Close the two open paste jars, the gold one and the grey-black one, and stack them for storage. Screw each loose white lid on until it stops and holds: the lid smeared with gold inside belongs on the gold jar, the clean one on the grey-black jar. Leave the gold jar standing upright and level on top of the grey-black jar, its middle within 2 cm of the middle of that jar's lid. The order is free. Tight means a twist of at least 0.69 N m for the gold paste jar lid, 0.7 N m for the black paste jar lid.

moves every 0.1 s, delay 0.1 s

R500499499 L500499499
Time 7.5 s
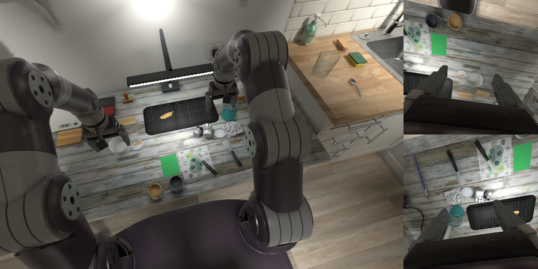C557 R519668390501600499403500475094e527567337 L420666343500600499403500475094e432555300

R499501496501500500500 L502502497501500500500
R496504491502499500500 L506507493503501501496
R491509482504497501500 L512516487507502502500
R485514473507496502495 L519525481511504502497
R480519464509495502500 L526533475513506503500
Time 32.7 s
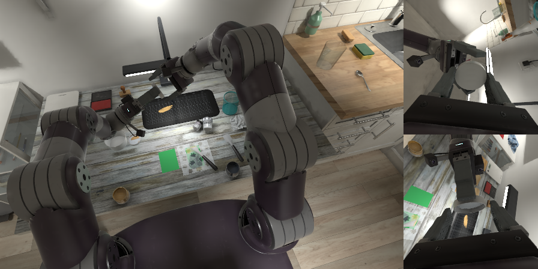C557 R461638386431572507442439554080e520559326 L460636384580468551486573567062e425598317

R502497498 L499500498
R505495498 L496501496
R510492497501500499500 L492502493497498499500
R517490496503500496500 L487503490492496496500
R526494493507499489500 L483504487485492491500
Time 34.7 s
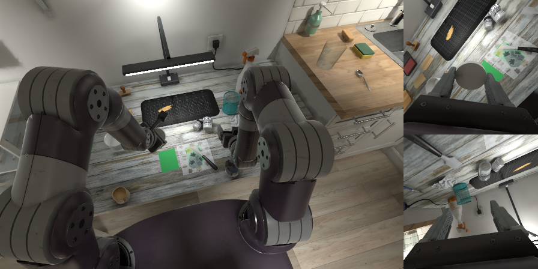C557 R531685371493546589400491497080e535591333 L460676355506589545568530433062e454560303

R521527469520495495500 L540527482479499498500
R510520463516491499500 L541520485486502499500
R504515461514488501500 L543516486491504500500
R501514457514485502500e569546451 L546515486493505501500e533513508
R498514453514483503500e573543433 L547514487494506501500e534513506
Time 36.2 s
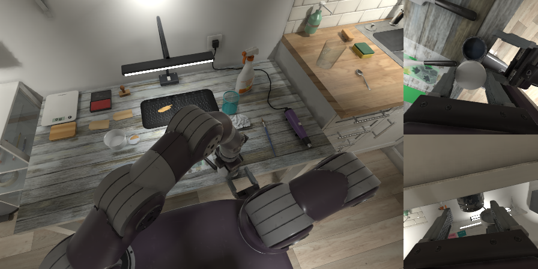C557 R534709337460500591409500460080e580646294 L522701336499600500555500417062e495587306

L500499500
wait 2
L500499499
R499499500500501500500 L500499500
R498501502500502500500 L502500502
R496503504500504500497 L506502504500499500500
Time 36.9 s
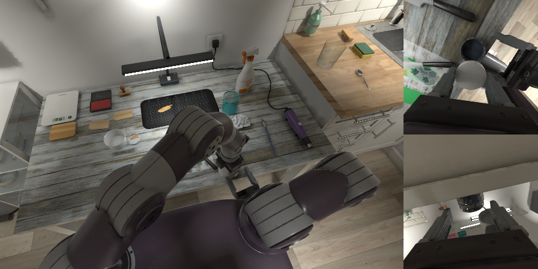C557 R534710338461500592408500461080e579646295 L523701337500600500555500417062e495588306

R495506508501507500500 L510505507500498500500
R493508510500510500496 L513506510500497500500
R494507510500511500500 L514507511500497499500
R495507508500511500500e453507528 L513507510501497499500
R496506507499509499500e446502517 L509507506
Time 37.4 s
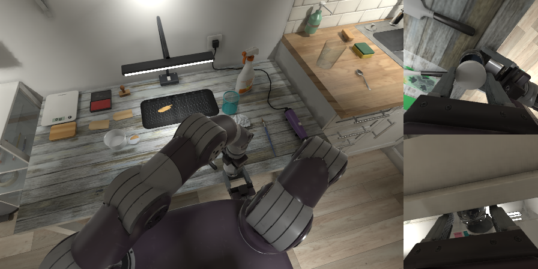C557 R531714343476500597403500476074e562652308 L530705341500600499559500419062e498596307

R497500505500508500500 L504505502
R499497502501506500500 L501504500
R500498500501503500460e483497494 L500502499500499500500e500504500
R500499500500502500460 L500500499
R500499499500501500460
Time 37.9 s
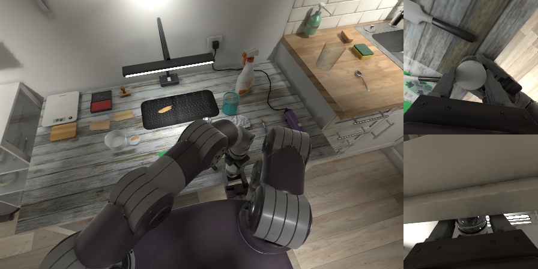C557 R531716345484500599401500484060e547652309 L532709343499600500560500420062e499601308

R499500499500501500490 L499501499
R500500499500500500490 L499502499
R499500499500500500490 L499504499
L500505499
L500504500
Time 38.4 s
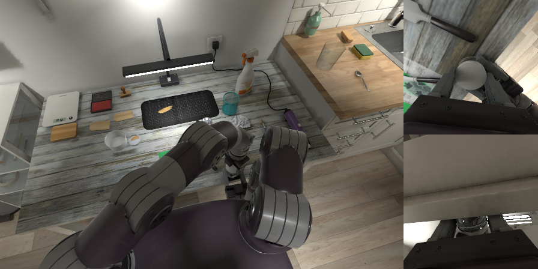C557 R531716345484500599401500484060e546652310 L532711343499600500560500420062e499603308

L499503500
R499500499
hold
hold
L500501500500512499500
L500501500500525499500
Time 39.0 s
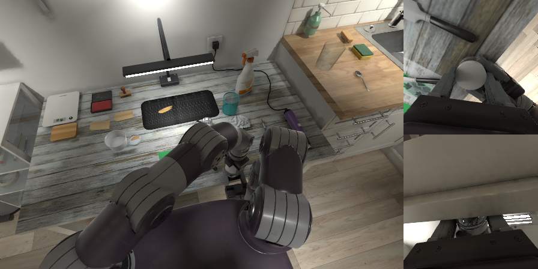C557 R531716345484499599401500484060e547653310 L532712343499600500559501419062e499604308

R499500499499499500500 L500501500500537499500
R499500499499498500500 L500501500500547499500
R499500499499498500500 L500501500500552500500
R499500499499497500500 L500501500500554500500
R499500499499496500500 L500501500500555500500
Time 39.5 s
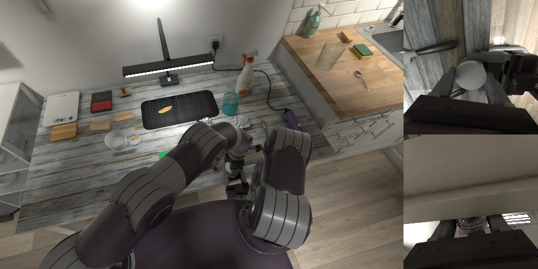C557 R531716345482499598402500482060e551652309 L532712343500600500483500402062e499604308

R498500499499496500500 L500501499501555500500
R498500499500496500500 L500501499501556500500
R498500499500495499500 L500501500500555501500
R498500499499494499500 L500501500500555501500
R498500499499493499500 L499501499500556501500
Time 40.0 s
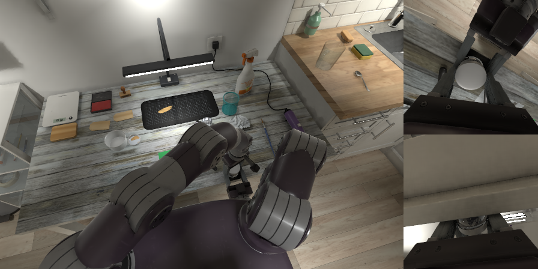C557 R531716345475499597403500475060e558652306 L532712343500600500407500464062e499604308

R498500498500494499500 L500501499501556501500
R498500499500494499500 L500501499501556501500
R498499499499494499500 L499500500501555501500
R498499499499493499500 L500500500501555501500
R498499499500494500500 L500500500501555501500
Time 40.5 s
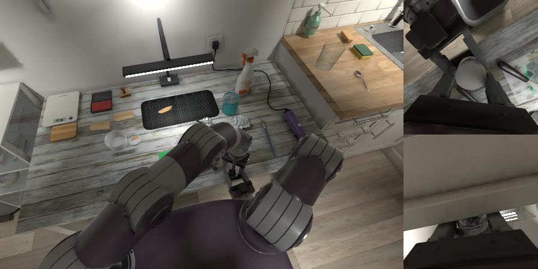C557 R531716345465500594406500465060e564650303 L532712343501600499422501562062e499604308

R499499499500494500500 L500500499501555501500
R499499499500494499500 L500501499501555500500
R498499498500492499500 L499501499501557500500
R497499499500492500500 L498501499502558500500
R497499499500491500500 L498501500501559500500
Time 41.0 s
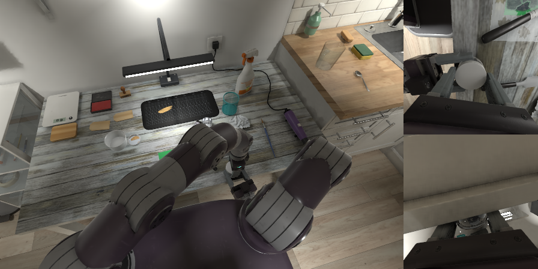C557 R531716344458501591409500458060e567650302 L532712342500600499510501600063e499604308

R497499499500491500500 L498501500501559500500
R497499499501490500500 L499500500502561500500
L500500499502557500500
R499498499500496500500 L500500499501556500500
L499500500500556500500
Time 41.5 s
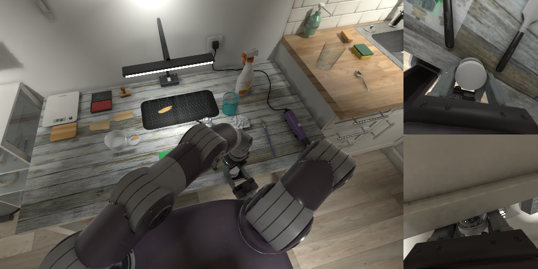C557 R530717344450500586414500450060e569649302 L532713342500600500592501540063e499605308

L499500500500554500500
L499500500501548500500
R499499499501498500500 L500500500501539499500
L500500499501528499500
L499499499501521500500
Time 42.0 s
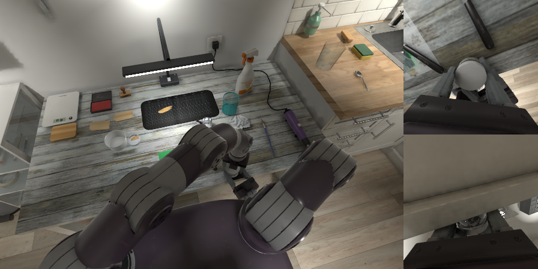C557 R530717344450501587413500450060e569649302 L532713342500600500592500460063e499605308

R498498499 L499499499500514500500
L499499499500509500500
hold
hold
R498498499500495501512 L499499499500504500517
